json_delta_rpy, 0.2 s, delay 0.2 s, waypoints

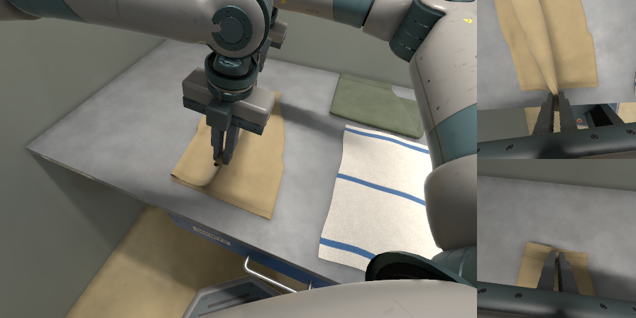R 786 -256 884, 32 -10 -94, -58 -81 -11, 8. L 398 -56 938, 7 10 -99, -58 -81 -12, 10. Base. Head -14 53. Camera 128 -20 1285, 58 -15 -80, -25 -97 0

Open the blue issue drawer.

{"right": {"position": {"x": -23.1, "y": -30.2, "z": -35.0}, "rotation": {"roll": -1.0, "pitch": 0.7, "yaw": 0.1}, "grip": 0.04}, "left": {"position": {"x": -34.1, "y": -53.3, "z": -70.0}, "rotation": {"roll": -1.6, "pitch": 0.9, "yaw": -1.0}, "grip": 0.06}, "base": {"forward": -0.3, "left": -0.2, "turn_left": 0.0}, "head": {"pan": 0.1, "tilt": -0.1}}
